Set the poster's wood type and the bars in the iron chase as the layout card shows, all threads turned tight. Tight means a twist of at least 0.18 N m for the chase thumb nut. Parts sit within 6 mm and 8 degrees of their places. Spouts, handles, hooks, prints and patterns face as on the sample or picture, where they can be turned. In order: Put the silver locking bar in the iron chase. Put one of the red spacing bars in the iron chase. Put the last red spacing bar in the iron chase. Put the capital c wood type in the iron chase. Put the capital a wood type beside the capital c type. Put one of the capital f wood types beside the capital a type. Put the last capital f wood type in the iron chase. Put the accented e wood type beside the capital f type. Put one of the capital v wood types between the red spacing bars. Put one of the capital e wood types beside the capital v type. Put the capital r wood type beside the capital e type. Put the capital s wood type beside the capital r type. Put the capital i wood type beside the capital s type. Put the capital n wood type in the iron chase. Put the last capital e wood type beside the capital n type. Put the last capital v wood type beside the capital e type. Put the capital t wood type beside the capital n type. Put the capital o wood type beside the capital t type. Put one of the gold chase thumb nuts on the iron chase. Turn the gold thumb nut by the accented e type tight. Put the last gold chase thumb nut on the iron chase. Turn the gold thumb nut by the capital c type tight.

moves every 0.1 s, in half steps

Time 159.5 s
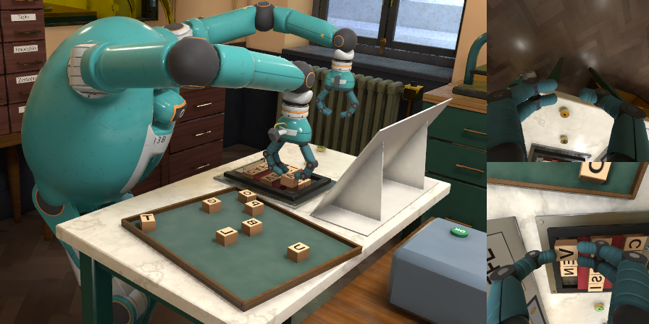C521 R533623549500600500422500562027t500476630i512520631m488520631e480549499 L576614666500600500592500462029t500523630i512478631m488478631e515546710

R501512504
R504512505
R501508504
R499506503
R497506503
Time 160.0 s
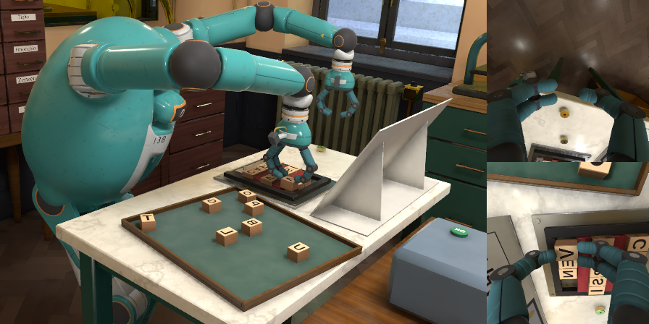C521 R534625550500600500422500562027t500476630i512520631m488520631e481551500 L576614666500600500592500462029t500523630i512478631m488478631e515546710

R498508501
R499510498
R499512498
R499512498
R499510498
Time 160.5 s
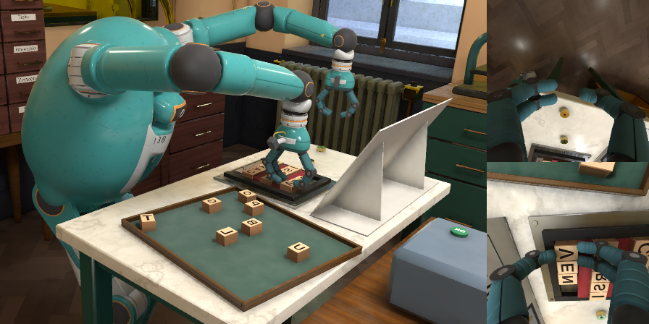C521 R533628550500600500422500562027t500476630i512520631m488520631e481552500 L576614666500600500592500462029t500523630i512478631m488478631e515546710

R499506498
R500504500
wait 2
R500500500t500508496i500494497m500494497
Rt500502499i500498499m500498499
R500498500t500499500i500501500m500501500
R500496500t500497500i500503500m500503500
R500490500t500496500i500504500m500504500
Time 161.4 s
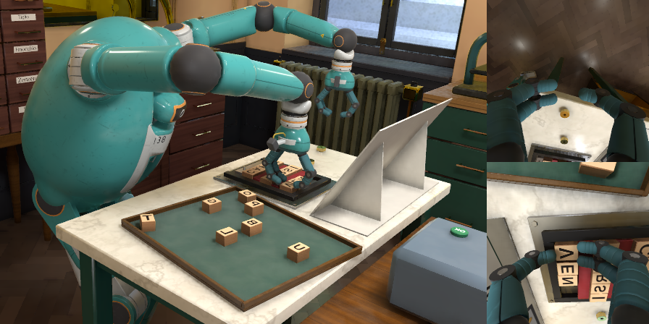C521 R533628550500600500422500562029t500475630i512521631m488521631e481552499 L576614666500600500592500462029t500523630i512478631m488478631e515546710

R500484500t500496500i500506500m500506500
R497468499500496500500
R492452494500492500500t500499500
R477452483500476500500
R457462466500458500500t500501500
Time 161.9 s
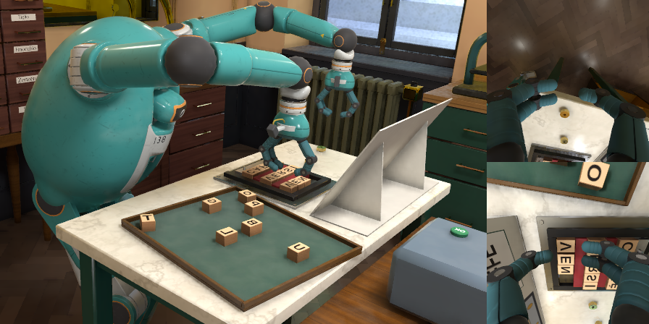C521 R531619548500600500417500555038t500471630i512527631m488527631e478548497 L576614666500600500592500462029t500523630i512478631m488478631e515546710

R434480449500434500500
R414492435500414500500e416490436
R400500425499400503500e399492434
R395502422499394503500e385496436
R397502422501394502500e375500444
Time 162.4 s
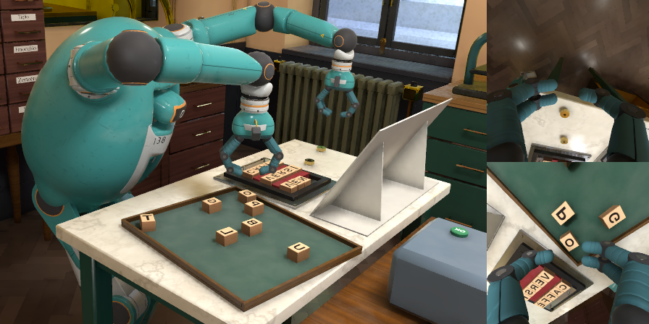C521 R508616531501600500402501479038t500472630i512527631m488527631e453546480 L576614666500600500592500462029t500523630i512478631m488478631e515547710

R397502424501396502500e369496457
R402502426499400503500
R405500429498402501500
R409504432500404500500
R412508435501408502500
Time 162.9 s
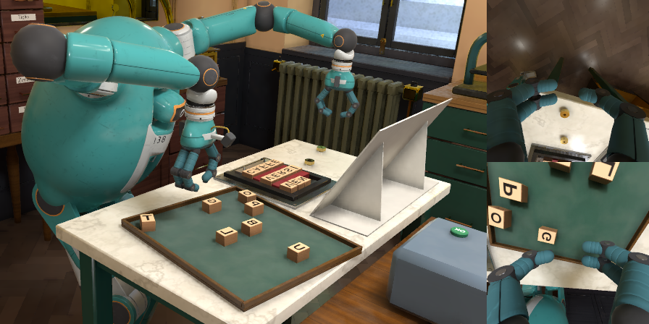C521 R481616511501600500458500409038t500472630i512527631m488527631e417544474 L576614666500600500592500462029t500523630i512478631m488478631e515546710

R414514437501410502500
R422522440500418500500e395498526
R434526449500430500500
R454522465500450500500
R474516479498470501500
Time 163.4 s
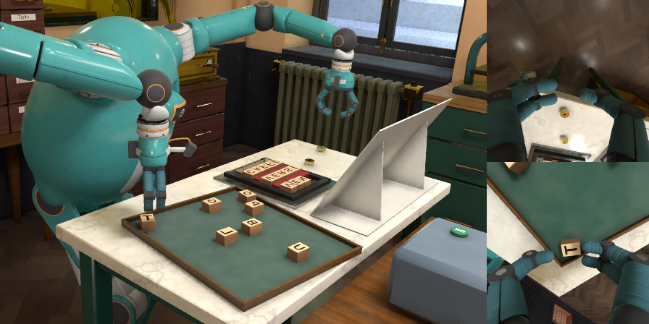C521 R462621497501600501521500402038t500472630i512527631m488527631e391543480 L576614666500600500592500462029t500523630i512478631m488478631e515546710

R490508491498486501500
hold
hold
R500510500
R500520500
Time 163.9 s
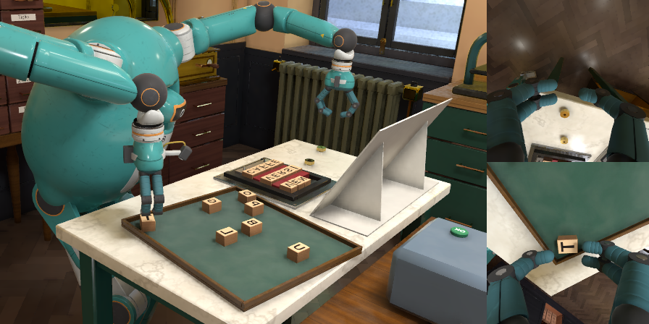C521 R460623495500600500530500405038t500472630i512527631m488527631e390543481 L576614666500600500592500462029t500523630i512478631m488478631e515546710

R500524500
R502520499
R500516500
R500510500
hold
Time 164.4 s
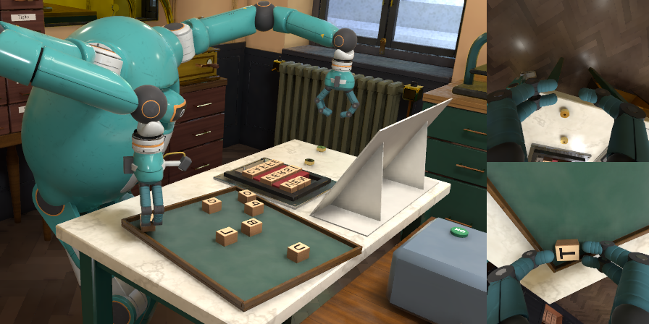C521 R460628495500600500530500405038t500472630i512527631m488527631e392543480 L576614666500600500592500462029t500523630i512478631m488478631e515546710

hold
R500500500
hold
Rt500504500i500495500m500495500
Rt500505500
Ri500495500m500494500
Rt500503500i500495500m500494500
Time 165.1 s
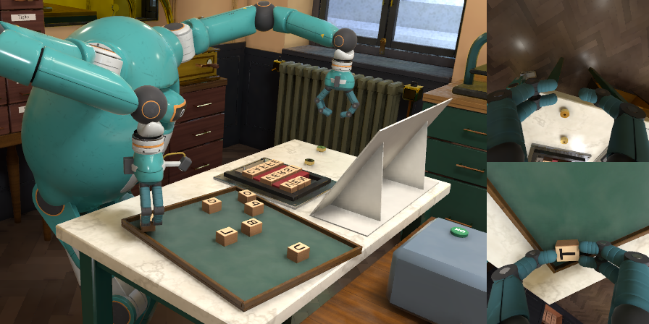C521 R460628495500600500530500405029t500476630i512522631m488522631e392543480 L576614666500600500592500462029t500523630i512478631m488478631e515546710

Rt500498500i500495500m500499500
Rt500500498i500498499m500498498
Rt500502497m500498498
R500494500t500505498i500498499m500496499
R500482500i500497499m500496499
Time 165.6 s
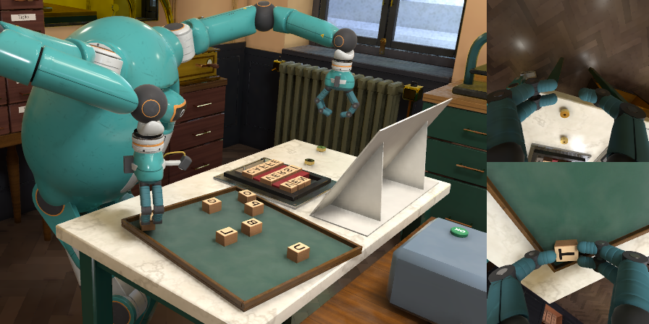C521 R460627495500600500530500405028t500476629i512520631m488520631e392543480 L576614666500600500592500462029t500523630i512478631m488478631e515546710

R501464502500502500500m500495499
R504454505500504500500t500506498i500495498m500494498
R517458513500516500500t500507497
R535470528500530500500i500495498m500493498
R561484549501550502500
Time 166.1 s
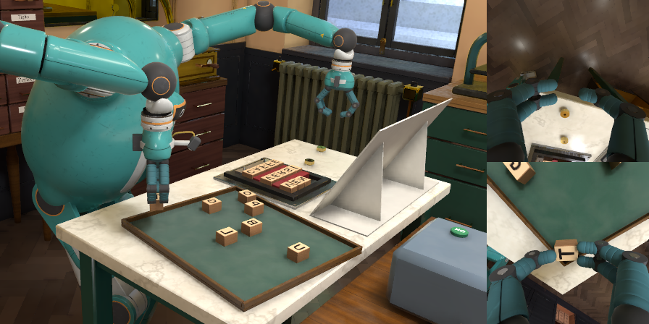C521 R466618500500600500513500401027t500476630i512520631m488520631e394542479 L576614666500600500592500462029t500523630i512478631m488478631e515546710

R582494565501568502500t500509496i500494498m500493497
R591500574500578500500
R595500579500582500500t500510496i500493497m500492496
R600498582500586500500e654510506
R606498586499592498500
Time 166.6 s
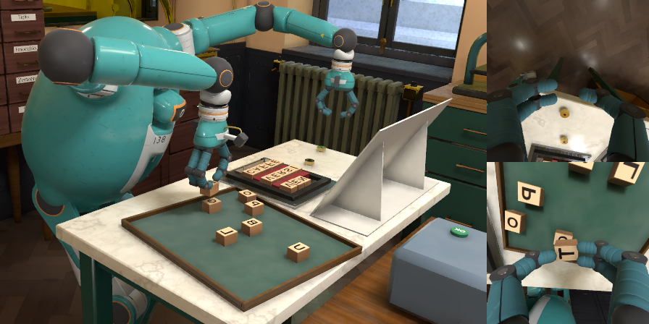C521 R492617521499600500442500418027t500476630i512520631m488520631e431546474 L576614666500600500592500462029t500523630i512478631m488478631e515546710

R607498588499594498500t500511495i500492497m500491496
R610500591499596498500
R613500594499598498500e638506568
R613498592499596498500e622502578
R613500594501596497500e611502588
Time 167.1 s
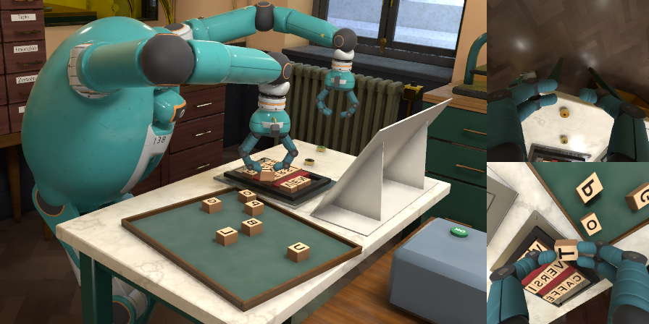C521 R520617543500600500401499485027t500476631i512520631m488520631e470547490 L576614666500600500592500462029t500523630i512478631m488478631e515546710

R611506593501594497500e599504597
R604508585499588498500
R588516571499576498500
R565516554501556497500
R541512532501536497500
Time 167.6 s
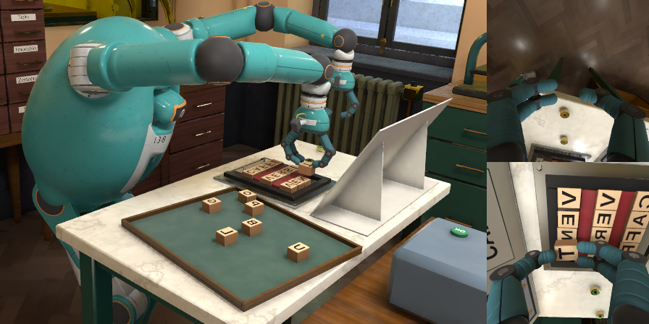C521 R546621565499600500418499558027t500476631i512520631m488520631e491550514 L576614666500600500592500462029t500523630i512478631m488478631e515546710

R520506514501520497500
R508502506
hold
hold
hold
R496502499
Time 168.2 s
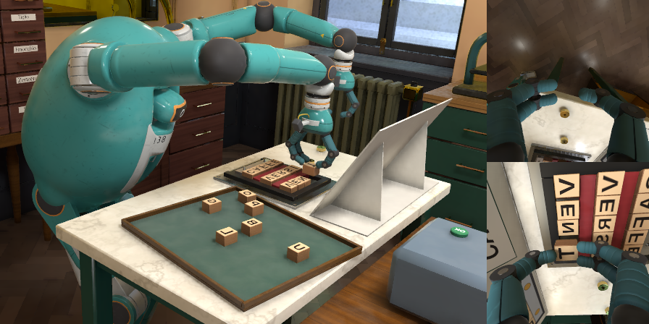C521 R548621566500600500422500562027t500476631i512520631m488520631e492551517 L576614666500600500592500462029t500523630i512478631m488478631e515546710

R494506500500498500500
R494508500
R496510501
R498510501m500490495
R499512498
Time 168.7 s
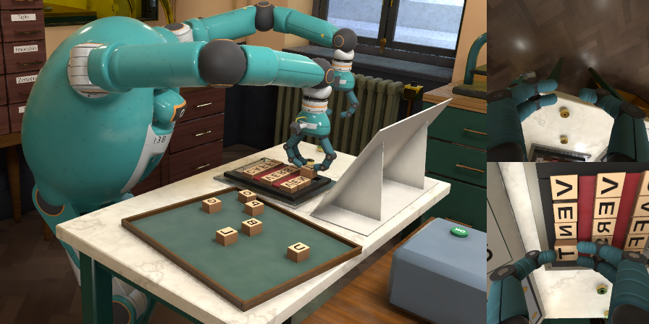C521 R546623566500600500421500562027t500476631i512520631m488520631e492552516 L576614666500600500592500462029t500523630i512478631m488478631e515546710

R499510498
R497508499
R496508501
R496508501
R498508501
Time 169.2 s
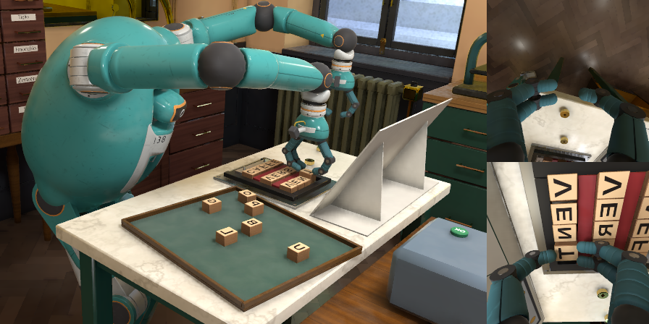C521 R546626566500600500421500562027t500476631i512520631m488520631e492553516 L576614666500600500592500462029t500523630i512478631m488478631e515546710

R499510498
R499510498
R499510498
R499510498
R499508498
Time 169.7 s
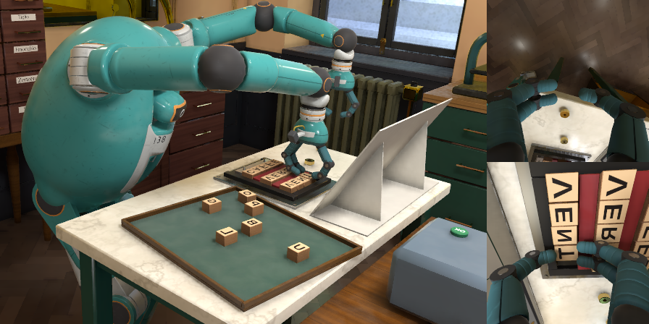C521 R545629566500600500421500562027t500476631i512520631m488520631e492554515 L576614666500600500592500462029t500523630i512478631m488478631e515546710

hold
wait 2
R499500498t500509496i500494498m500492496
Rt500503498i500498499m500497498
R500498500t500499500i500501500m500501500
R500496500t500498500i500502500m500502500
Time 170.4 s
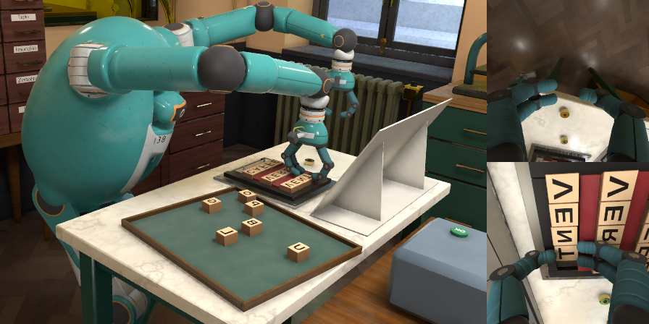C521 R545629565500600500421500562027t500476630i512520631m488520631e492554515 L576614666500600500592500462029t500523630i512478631m488478631e515546710

R500490500t500496500i500504500m500504500
R500484500t500495500i500507500m500507500
R497466499t500497500
R492452494t500499499
R476452481498504501500t500501499i500501499
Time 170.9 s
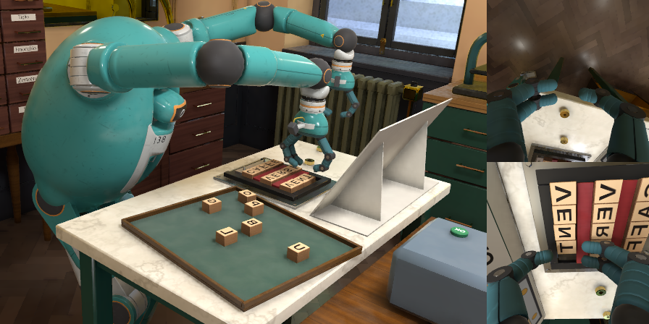C521 R545622565500600500421500561039t500471630i512527631m488527631e491551514 L576614666500600500592500462029t500523630i512478631m488478631e515546710

R460464463498508501500
R438478443500512500500
R419492426501516502500
R405504416501518502500e416484411
R402512413501518502500e407486414
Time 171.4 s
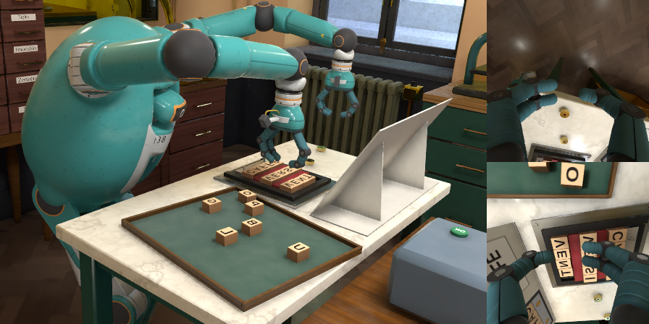C521 R530616552500600500428500569038t500472629i512527630m488527631e476545496 L576614666500600500592500462029t500523630i512478631m488478631e515546710

R412520423501516502500
R430526438501512502500
R453522457500508500500
R470516474500506500500
R487508488
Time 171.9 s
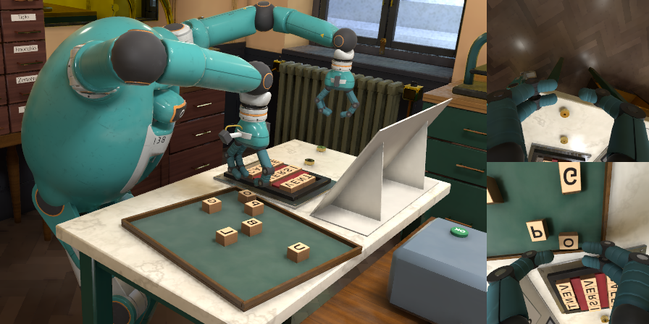C521 R510622534501600500437500578038t500472629i512527630m488527631e458546483 L576614666500600500592500462029t500523630i512478631m488478631e515546710

R497502497
hold
hold
R501512502
R503524503
R504528505
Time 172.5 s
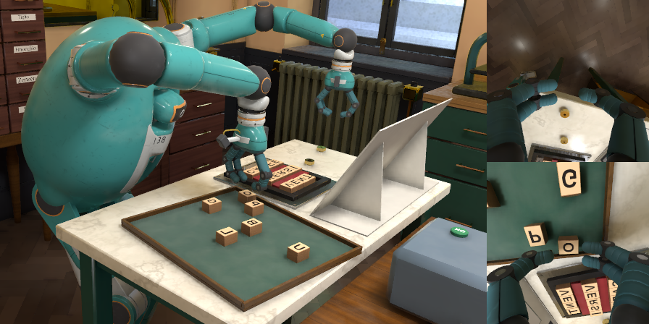C521 R509624534500600500437500578038t500472629i512527630m488527631e458547483 L576614666500600500592500462029t500523630i512478631m488478631e515546710

R501524504
R501518502
R500512500
R500506500
hold
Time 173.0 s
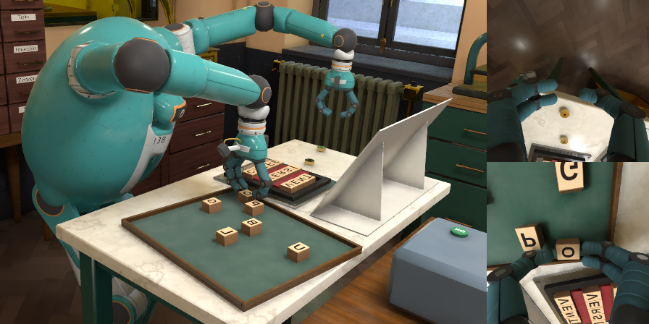C521 R510629535500600500437500578038t500472629i512527630m488527631e460549483 L576614666500600500592500462029t500523630i512478631m488478631e515546710

R500500500
hold
Rt500504500i500496500m500495499
Rt500505500i500495500
Rm500495499
Rt500503500i500495500m500495500
Ri500495500m500495500
